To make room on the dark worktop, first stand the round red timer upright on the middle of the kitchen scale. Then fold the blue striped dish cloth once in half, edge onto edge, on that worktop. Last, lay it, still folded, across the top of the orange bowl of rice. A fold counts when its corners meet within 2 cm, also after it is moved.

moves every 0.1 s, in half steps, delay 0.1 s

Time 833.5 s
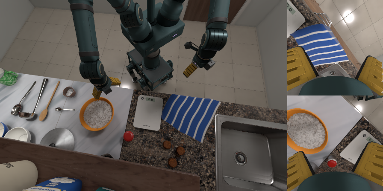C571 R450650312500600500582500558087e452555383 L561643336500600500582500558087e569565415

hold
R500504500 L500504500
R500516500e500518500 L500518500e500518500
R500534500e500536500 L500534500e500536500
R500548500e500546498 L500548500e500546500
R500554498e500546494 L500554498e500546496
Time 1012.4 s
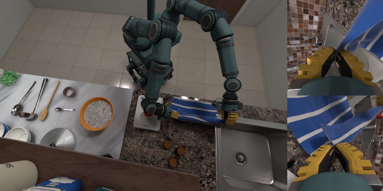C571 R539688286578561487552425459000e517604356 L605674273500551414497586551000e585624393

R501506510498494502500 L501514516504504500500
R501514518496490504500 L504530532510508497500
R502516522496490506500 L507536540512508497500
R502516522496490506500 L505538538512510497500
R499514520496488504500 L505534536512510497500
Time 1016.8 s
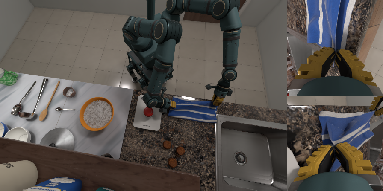C571 R540701304573568501568428487000e523606358 L609702307487576437520564574000e598615404

hold
hold
hold
hold
hold
hold
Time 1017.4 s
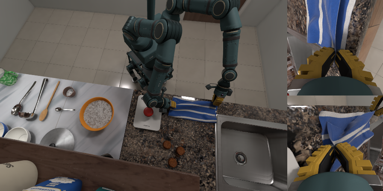C571 R540701304573568501568428487000e523606358 L609702307487576437520564574000e598615404

hold
hold
hold
hold
hold
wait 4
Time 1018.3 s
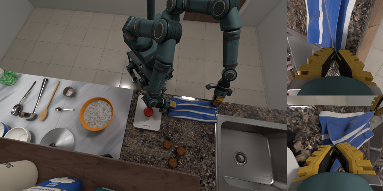C571 R540701304573568501568428487000e523606358 L609702307487576437520564574000e598615404

hold
hold
hold
hold
hold
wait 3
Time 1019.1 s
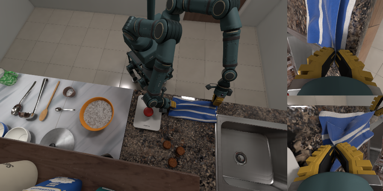C571 R540701304573568501568428487000e523606358 L609702307487576437520564574000e598615404

hold
hold
hold
hold
hold
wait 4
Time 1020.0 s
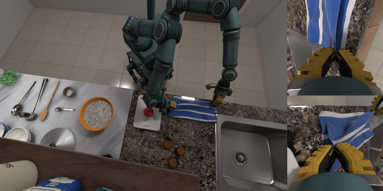C571 R540701304573568501568428487000e523606358 L609702307486576437520564574000e598615404

hold
hold
hold
hold
hold
hold
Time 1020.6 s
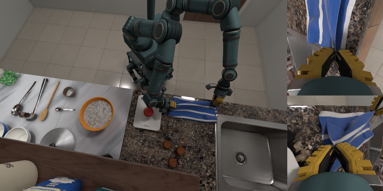C571 R540701304573568501568428487000e523606358 L609702307487576437520564574000e598615404

hold
hold
hold
hold
hold
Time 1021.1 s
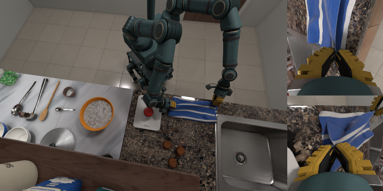C571 R540701304573568501568428487000e523606358 L609702307487576437520564574000e598615404

hold
hold
hold
hold
hold
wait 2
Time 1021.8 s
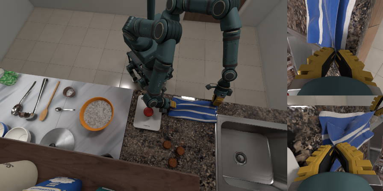C571 R540701304573568501568428487000e523606358 L609702307487576437520564574000e598615404

hold
hold
hold
hold
hold
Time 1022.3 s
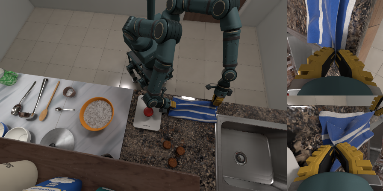C571 R540701304573568501568428487000e523606358 L609702307487576437520564574000e598615404

hold
hold
hold
hold
hold
hold
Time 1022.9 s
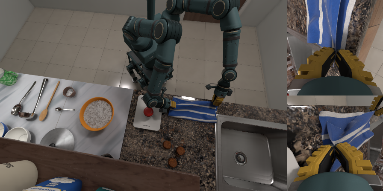C571 R540701304573568501568428487000e523606358 L609702307487576437520564574000e598615404

hold
hold
hold
hold
hold
hold
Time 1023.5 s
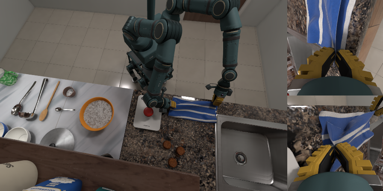C571 R540701304573568501568428487000e523606358 L609702307487576437520564574000e598615404

hold
hold
hold
hold
hold
hold
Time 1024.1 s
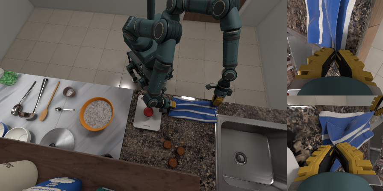C571 R540701304573568501568428487000e523606358 L609702307487576437520564574000e598615404

hold
hold
R500488502508510497500 L500488502496500502500
R500478506518518493500 L500476504492500503500
R499476512520520493500 L503474510490500503500
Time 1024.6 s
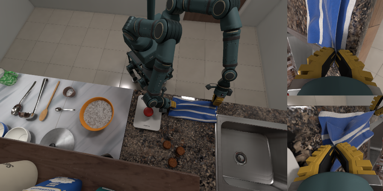C571 R540699304574567500566427481000e521604359 L609700307486575436520566573000e599614406

R499482516518518493500 L503480512492500501500
R501494518510512497500 L503494514
R503508518e511498509 L501506512500500500500
R501516512496498502500 L502516506504500500500
R500520506490494505500 L502520496508500499500
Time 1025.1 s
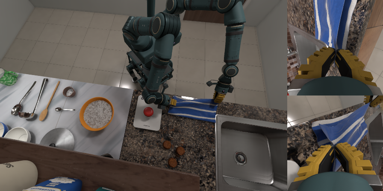C571 R540697308576565499561428467000e521602361 L610698310486572432519569570000e603612410

R498520502488492505500 L497520490508500499500
R500518502488494505500 L497516490508500497500
R500512502492496503500 L500510494
hold
hold
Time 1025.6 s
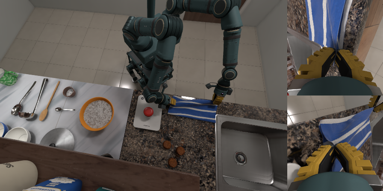C571 R540702309574567497564427476000e523604361 L609702309486576437520564574000e598614405

hold
L502502500
hold
hold
hold
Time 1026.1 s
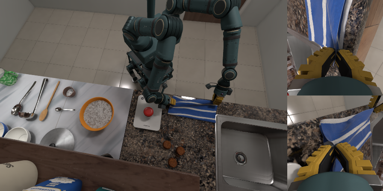C571 R540702309574567497565427476000e523604360 L610702309487576437520564574000e598615405

hold
hold
hold
hold
hold
hold
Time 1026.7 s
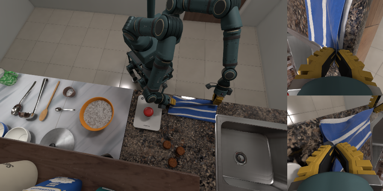C571 R540702309574567497565427476000e523604360 L610702309487576437520564574000e598615405

hold
hold
hold
hold
hold
hold
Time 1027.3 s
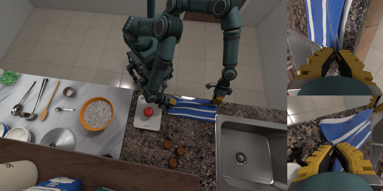C571 R540702309574567497565427476000e523604360 L610702309487576437520564574000e598615405

hold
hold
hold
hold
hold
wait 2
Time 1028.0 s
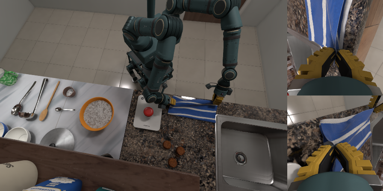C571 R540702309574567497565427476000e523604360 L610702309487576437520564574000e598615405

hold
hold
hold
hold
hold
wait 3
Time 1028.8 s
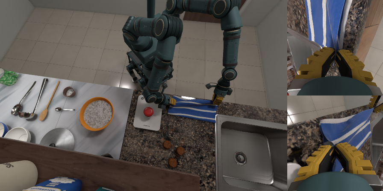C571 R540702309574567497565427476000e523604360 L610702309487576437520564574000e598615405

hold
hold
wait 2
R501486488504504498500 L496474478492494503500
R502470476506510496500 L495448454486490505500
R502462470508512493500 L492436442482486505500
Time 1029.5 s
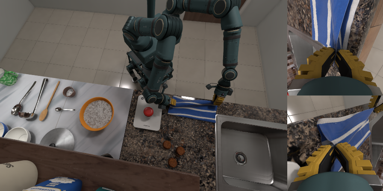C571 R540700307575566496563427474000e523604360 L609699306487574434517567572000e598614405

R502464470508512493500 L492438440482486505500
R502468470508512495500 L494442442482486505500
R502468468508512493500e494494500 L494444442482486505500
R500468468506514494500 L492446442482488503500
R500472466506514494500 L494448440482488503500
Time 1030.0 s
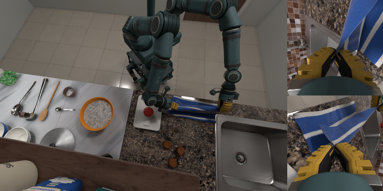C571 R540690298578562491555426461000e519600361 L607682289494561421505579561000e593615402

R502474466506514494500 L496452440482488503500
R502474466505514492500 L494454440482488503500
R502474466506514494500 L494456442484488503500
R500480466506512496500 L494460446486488503500
R494502470502504500500 L495490464494494500500
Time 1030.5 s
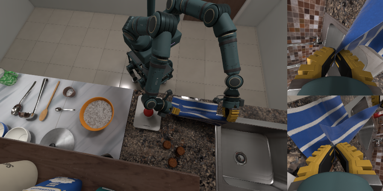C571 R541683289580559485546425451000e516600359 L606670274501549413496587549000e585621395

R491524481496494506500 L495524488502502500500
R494532494495490508500 L499540508508506499500
R494528506496490506500 L502542524510508499500
R497520518498492504500 L502540534510508497500
R500516526498494502500e510502505 L505540540510508497500
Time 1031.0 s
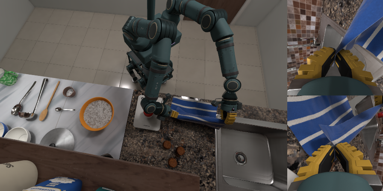C571 R539689288578562488552426456000e517604356 L605677275498554416499584554000e586624393

R502514528498494502500 L503538540510510497500
R500512528500494502500 L505538542510510497500
R500512526500494502500 L505538540510510497500
R500512528500494502500 L505538540510508497500
R500514528500494502500 L505536538510508497500
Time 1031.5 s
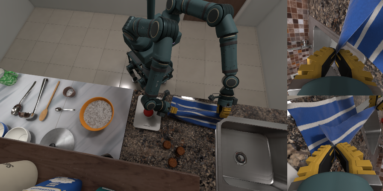C571 R539693296577563492556427460000e519604358 L607688287493561421506579561000e594621399

R500512528 L505536538510508497500
R502512526500496502500 L505536536510508497500
R502512526 L507536538510506499500
R502514526498496502500 L504532534508506499500
R500516522496494502500 L504528534508506497500
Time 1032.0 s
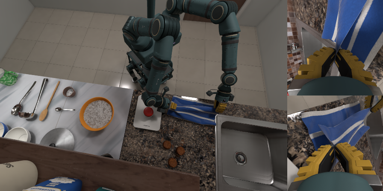C571 R539696302577564495558428462000e520603359 L608697295489567427511574566000e597620402

R501518520494492504500 L504524532508508497500
R501518518492492505500e514506503 L504518528506506498500
R501518516490492505500e516508503 L504514524504506498500
R499518514490492505500 L504512524504506498500
R499510508494494502500 L501506514
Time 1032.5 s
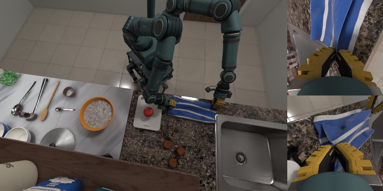C571 R540701307575567495563428471000e523604360 L609702303487571431517570569000e601619404

L500502506
L500500500
hold
hold
hold
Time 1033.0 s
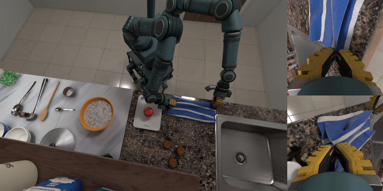C571 R539702308574567496564428473000e523604360 L609703304486572432518570570000e602618405

hold
hold
hold
hold
hold
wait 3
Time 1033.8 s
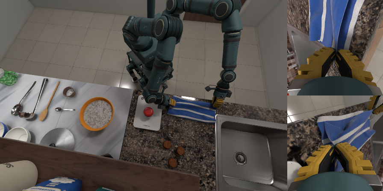C571 R539702308574567496564428473000e523604360 L609703304486572432518570570000e602618405

hold
hold
hold
hold
hold
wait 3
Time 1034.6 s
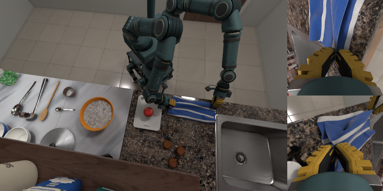C571 R539702308574567496564428473000e523604360 L609703304486572432518570570000e602618405

hold
hold
hold
hold
hold
hold
